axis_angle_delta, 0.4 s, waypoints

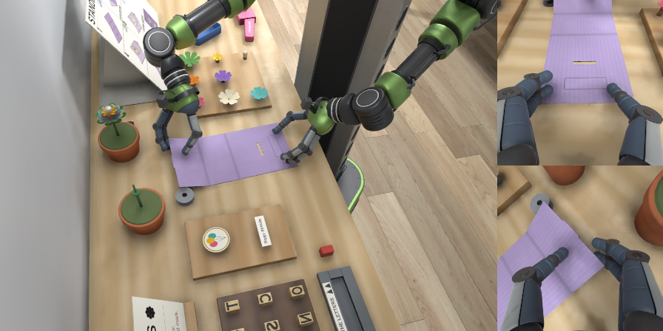R 460 -180 830, 58 23 -78, 22 -97 -12, 34, tips 0 -26 146, 12 25 146, -12 26 147. L 290 26 820, 60 -50 -63, -69 -72 -8, 80, tips 0 49 145, 12 -48 147, -12 -48 146. Base. Camera 861 269 1564, -50 -30 -81, -55 83 4

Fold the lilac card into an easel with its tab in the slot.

right position: -3.4 2.0 2.0; rotation: -0.53 -0.17 0.83 20.8; gripper: 2.6; thumb: 0.0 0.8 0.0; index: 0.0 -0.2 0.0; middle: 0.0 0.0 0.0
left position: -0.1 0.0 -0.9; rotation: 0.76 0.61 0.22 1.1; gripper: 8.2; thumb: 0.0 0.3 0.0; index: 0.0 0.0 0.0; middle: 0.0 0.0 0.1
base: 0.0 0.0 0.0
